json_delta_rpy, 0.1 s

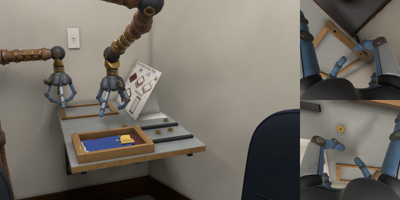R 493 -388 95, 2 0 -100, 1 100 0, 48, tips 0 -34 163, 146 0 158, 0 34 163, -146 0 157. L 576 -27 72, 1 0 -100, -59 80 0, 40, tips 0 30 163, 144 0 159, 0 -30 163, -146 0 158. Base. Camera -886 -980 587, 92 26 -29, 28 -96 1

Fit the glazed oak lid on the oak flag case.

{"right": {"position": {"x": 15.7, "y": 10.4, "z": -1.2}, "rotation": {"roll": 0.1, "pitch": -0.1, "yaw": 3.8}}, "left": {"position": {"x": 0.2, "y": 0.3, "z": -0.9}}}
